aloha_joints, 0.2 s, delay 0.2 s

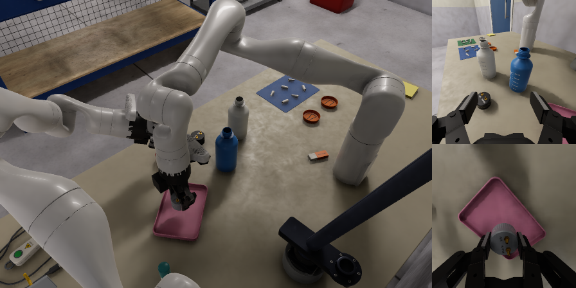R joints 23 77 -87 90 77 87 150, 322 109 71, 0 0 -100, -99 14 0, 44. L joints -6 68 -34 79 -34 69 129, 459 -21 124, -51 -77 -37, -83 55 0, 85. Camera -80 389 796, 47 -49 -74, -72 -69 0
[-0.110, 1.183, -0.599, 1.372, -0.591, 1.206, 2.248, 1.00, 0.398, 1.339, -1.517, 1.563, 1.337, 1.519, 2.623, 0.51]

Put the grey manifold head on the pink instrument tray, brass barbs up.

[-0.110, 1.183, -0.599, 1.372, -0.591, 1.206, 2.248, 1.00, 0.398, 1.360, -1.493, 1.577, 1.358, 1.493, 2.614, 0.40]
